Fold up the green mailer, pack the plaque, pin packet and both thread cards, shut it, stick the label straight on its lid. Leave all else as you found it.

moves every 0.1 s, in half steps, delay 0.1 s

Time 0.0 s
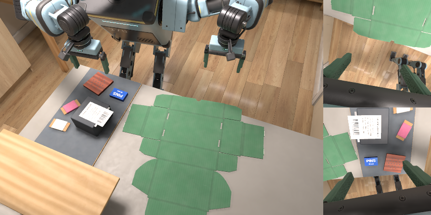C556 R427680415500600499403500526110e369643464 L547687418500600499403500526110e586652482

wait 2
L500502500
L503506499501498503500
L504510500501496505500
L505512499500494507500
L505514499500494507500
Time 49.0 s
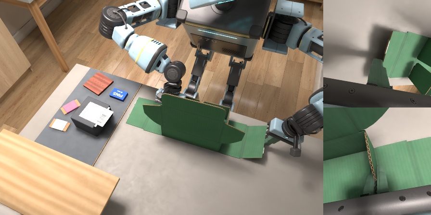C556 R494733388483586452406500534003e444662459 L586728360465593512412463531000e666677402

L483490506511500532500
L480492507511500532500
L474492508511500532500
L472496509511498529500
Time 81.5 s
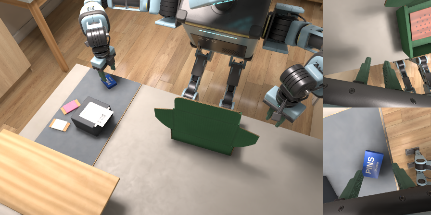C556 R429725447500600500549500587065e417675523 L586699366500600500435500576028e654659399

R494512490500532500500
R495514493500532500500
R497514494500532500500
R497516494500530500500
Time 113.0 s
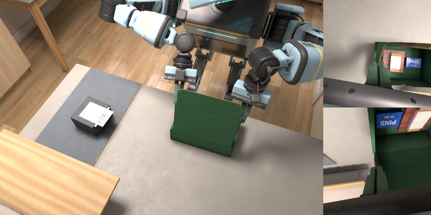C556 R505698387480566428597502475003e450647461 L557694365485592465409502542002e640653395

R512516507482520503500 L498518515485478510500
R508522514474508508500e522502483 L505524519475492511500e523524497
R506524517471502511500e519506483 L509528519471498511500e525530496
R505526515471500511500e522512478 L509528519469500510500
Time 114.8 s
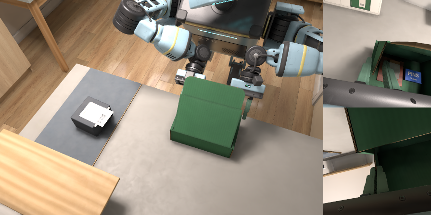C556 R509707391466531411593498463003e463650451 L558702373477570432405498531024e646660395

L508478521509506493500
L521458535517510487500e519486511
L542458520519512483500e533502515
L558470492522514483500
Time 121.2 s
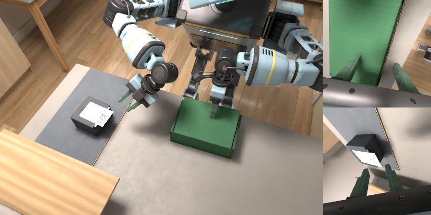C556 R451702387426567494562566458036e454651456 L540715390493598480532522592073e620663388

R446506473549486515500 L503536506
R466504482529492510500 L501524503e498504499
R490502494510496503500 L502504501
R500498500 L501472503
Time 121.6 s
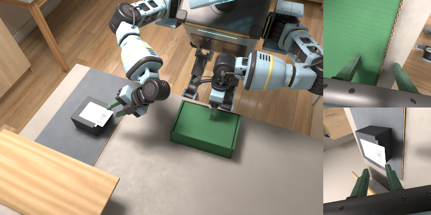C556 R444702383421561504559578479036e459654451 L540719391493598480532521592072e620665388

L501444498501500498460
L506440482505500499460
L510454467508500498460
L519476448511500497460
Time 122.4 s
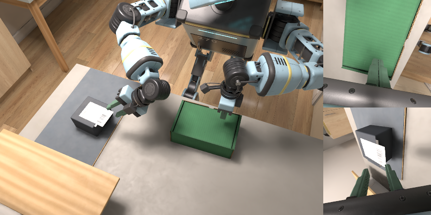C556 R444702383421561504559578479036e458654451 L547707373497600492533509594000e625663388

L527502435512500495500e501508498
L522502439509500496500
L519502448506500497500
L511500469
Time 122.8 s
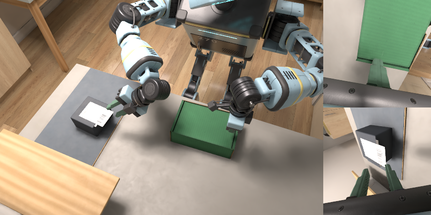C556 R444702383421561504559578479036e458654451 L552708360500600500533500594000e624665388

hold
L500500500500500500500
hold
hold
R504516498500498512500
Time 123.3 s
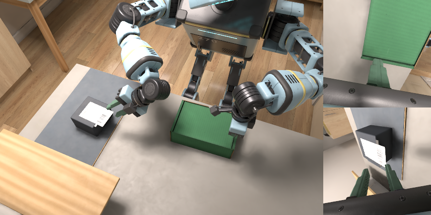C556 R444702383421561504559578479036e458654451 L553708359500600500533500594000e623665388

R506532497502498524500 L500500500
R498538499502496529500
R487532499501496526500
R471526502500498516500
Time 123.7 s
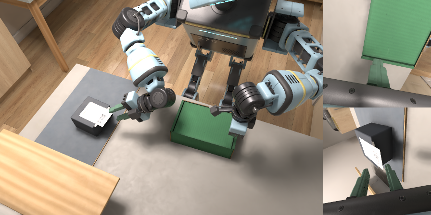C556 R443709383411545502544588480036e462658448 L553708359500600500533500594000e623665388

R462524501
R460520502e487504506
R465516500500500500465
R478504501
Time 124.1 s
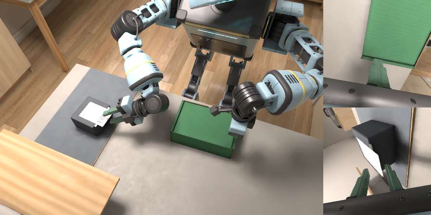C556 R435713383410543502542589480030e459660448 L553708359500600500533500594000e623665388

R492496502
R499490502
R500490500
hold
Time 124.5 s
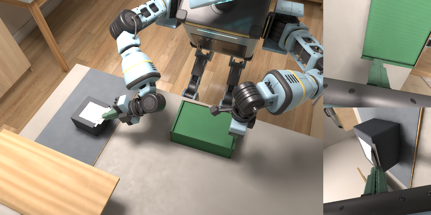C556 R434712383410543502541589480000e459659449 L553708359500600500533500594000e623665388

hold
hold
R497482501495500488500
R494464503489498475500
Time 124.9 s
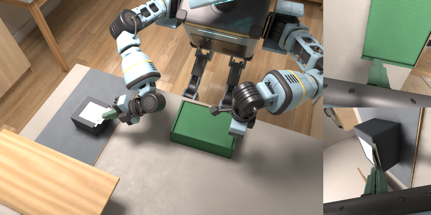C556 R434711383411545502544587479000e457658450 L553708359500600500533500594000e623665388

R490456506485498470500
R487458506485500470500
R484460507486500473500
R483458509488500477500
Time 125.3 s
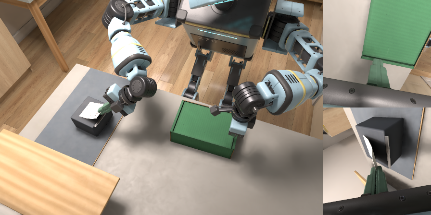C556 R431702385423563495562573470000e449652459 L553708359500600500533500594000e624665388

R482456510493500484500
R481456509
R478454510
R488458509500496500500
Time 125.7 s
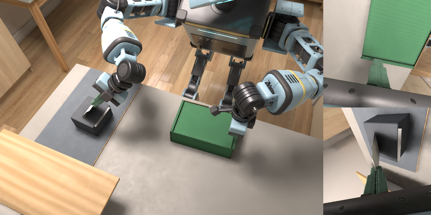C556 R427692387427568493567568468000e446648465 L553708359500600500533500594000e624665388

R533476503500478500500
R581496496501460498500
R605504492501452498500e486500515
R607504491501450498500e486506512
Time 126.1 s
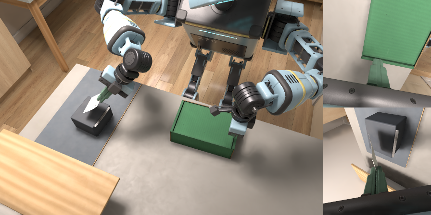C556 R441689387432569476573567486000e444645469 L553708359500600500533500594000e623665388

R606506493501448498500e486516504
R606506493501448498500e491516499
R605506492501450498500e498510496
R606506490501450498500e497520489
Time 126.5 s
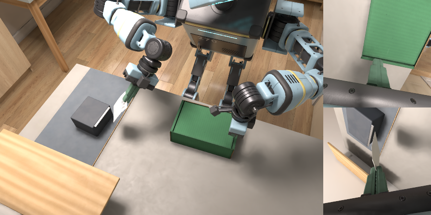C556 R464690385446570452573567515000e442648469 L553708359500600500533500594000e623665388

R607506491499448497500e499522486
R606506490499448497500
R606506490501450498500
R607506491501450498500
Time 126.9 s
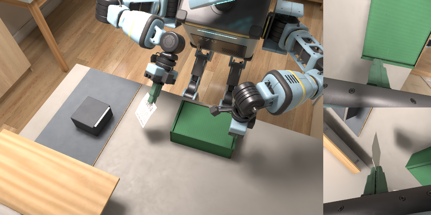C556 R487692383469570436563566542000e443651466 L553708359500600500533500594000e623665388

R607506491502448497500
R606506493502448497500e517504480
R606506493499448497500e520504477
R605504492499450497500
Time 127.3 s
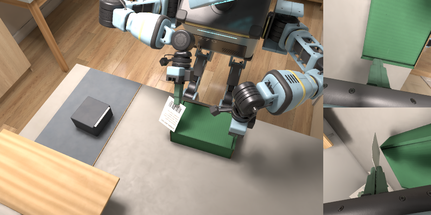C556 R511693382496571430543565563000e447652461 L553708359500600500533500594000e623665388

R596506491501454498500
R580504494501460498500
R547500495499476497500
R516502500
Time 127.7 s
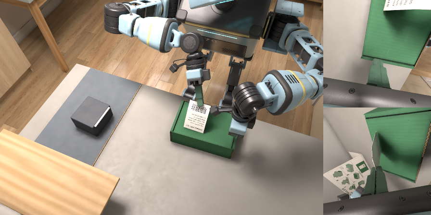C556 R527694381516572432525564573000e451655456 L553708359500600500533500594000e623665388

R500500500
hold
hold
R500500500
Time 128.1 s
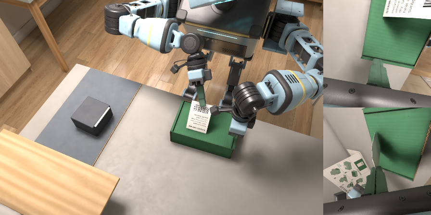C556 R527694381517571432525564573000e451656456 L553708359500600500533500594000e623665388

R501510503499500502500
R503528506495500501500
R504542509492500502500e497512498 L481500505
R503548511491500504500 L448502514
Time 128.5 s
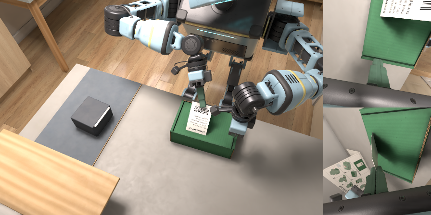C556 R528699382516569430524566571000e450657455 L552708359500600500533500594000e622665388

R503546511491500504500 L422502522
R503544511491500504500 L417502523e428494504
R503542511491500504500 L419502524e428490509
R505538512492500502500 L420502522
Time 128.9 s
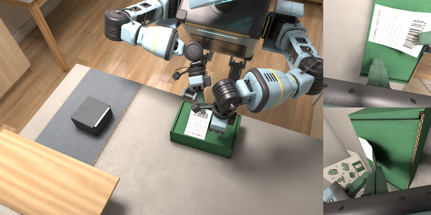C556 R529708384514564425522572566000e450662454 L534708364500600500533500594000e607664388

R502530508495500501500 L428514520
L443534515
L464544509
L486542504
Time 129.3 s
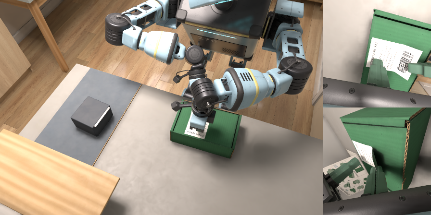C556 R529712385514563423521574564000e450665453 L522714367500600500533499594000e595667390

R502498501500500500514 L497530501
R500496500
R500492500
R502490501
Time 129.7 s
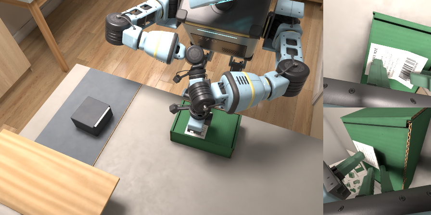C556 R529712385514563423521574564014e450665453 L521717368500600500533500594000e595669390

R505492512
R511496529
R517498542
R518500548e508488498
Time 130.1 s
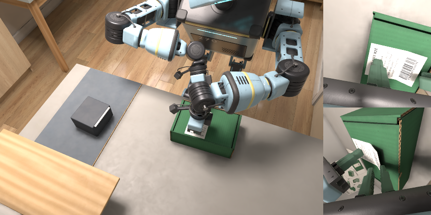C556 R531710391514563423521574564014e450664453 L521717368500600500533500594000e595669390

R498496538500500500516 L501504498
R465488524 L501488498
R440484511 L509482517
R434482510 L517486550e533482496
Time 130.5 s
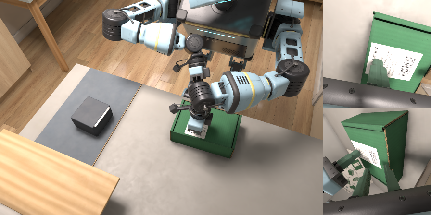C556 R525708397514562423522574564030e444662459 L522715369500600500533500594000e596668389

R436480511 L520502556
R434480510e454492563 L513516529
R433482507 L503524506
R432482509 L498520499
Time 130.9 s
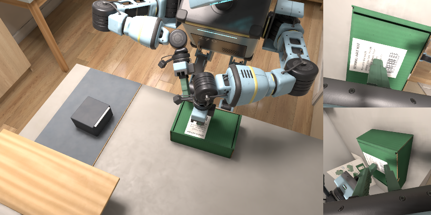C556 R511704399514562423521574564030e433661472 L525717376500600500533500594000e601667388

R436482511 L498504499
R439484508 L498488499
R453488505e480498546 L506482517
L518486548
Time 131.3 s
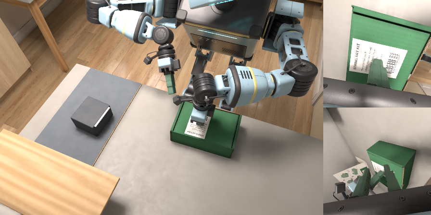C556 R498700401514562423522574564030e426662485 L525715377500600500533500594000e601667389

R497498501 L522502553
L512518528
L500524507
L498518499
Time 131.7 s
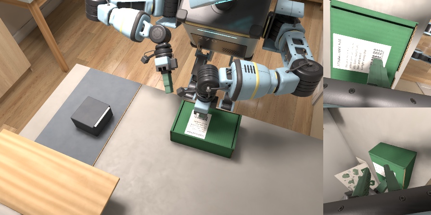C556 R498700401514563423521574564030e426662486 L528717384500600500533500594000e605667388

L500512500
hold
hold
hold
L501468498501500498530e497480505
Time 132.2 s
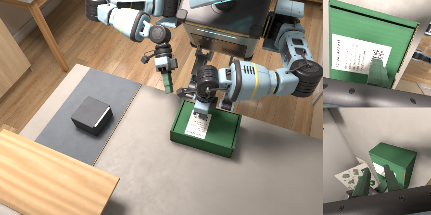C556 R498700401514562423521574564030e426662486 L528717384500600500533500594000e605668388

L506426497e503456511
L529410489
L558426481
L580450470
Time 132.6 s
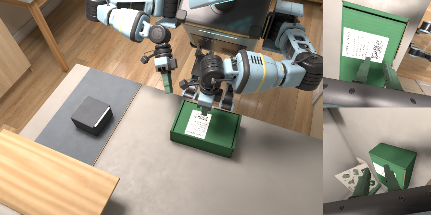C556 R498700401514562423522574564030e426662486 L534702382500600500533500594030e610660389

L589470467e583494500
L595480465e584498503
L594482467500502500500e584500507
L585482469
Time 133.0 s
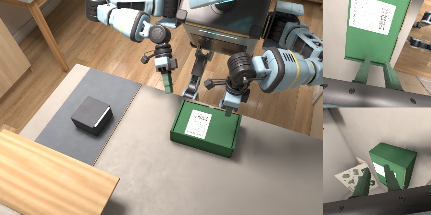C556 R498700401514562423522574564030e426662486 L554696375500600500534500594030e628659390

L571486474
L541492485
hold
hold
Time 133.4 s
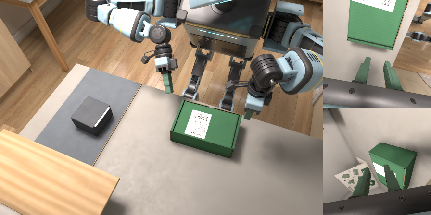C556 R498700401514562423521574564030e426662486 L564694371500600500534500594030e636660391

hold
hold
hold
L500500500
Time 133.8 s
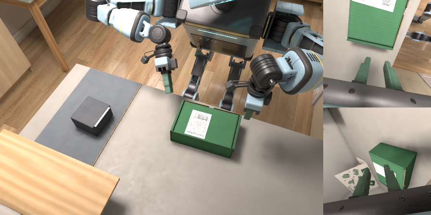C556 R498700401514563423522574564030e426662486 L564694371500600500534500594030e636660391

hold
hold
hold
hold
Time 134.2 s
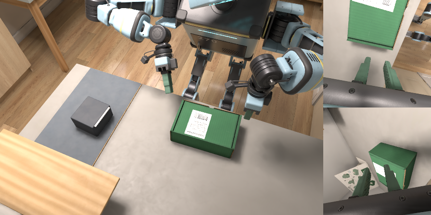C556 R498700401514562423521574564030e426662486 L564694371500600500534500594030e636660391

hold
hold
hold
hold
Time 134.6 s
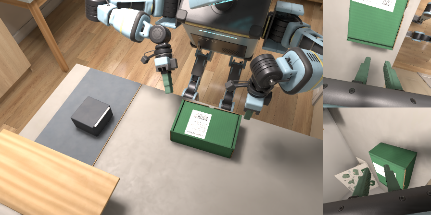C556 R498700401514562423521574564030e426662486 L564694371500600500534500594030e636660391

done
